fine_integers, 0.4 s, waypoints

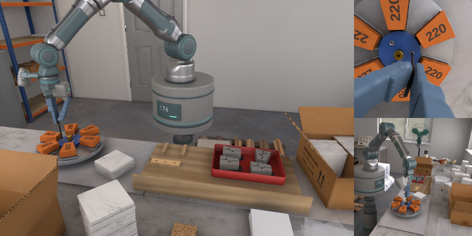R 628 -217 945, 1 -3 -100, 49 -87 3, 4. Base. Camera 1157 610 1353, -79 -44 -42, -49 87 -1
62842,-21673,94544,30112,7812,-13,400,0,0,0

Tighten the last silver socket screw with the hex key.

63179,-21848,94735,24904,18615,175,0,13,4,1
